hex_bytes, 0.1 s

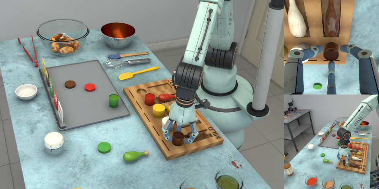R 183 816 844, 1 100 1, -11 1 -99, 50, tips 0 -33 146, 29 17 147, -29 16 147. Base. Camera 871, 4 61 79, 100 -7 0

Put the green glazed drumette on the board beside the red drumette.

76385C75F800800800A50800800800800800800800800800800800800
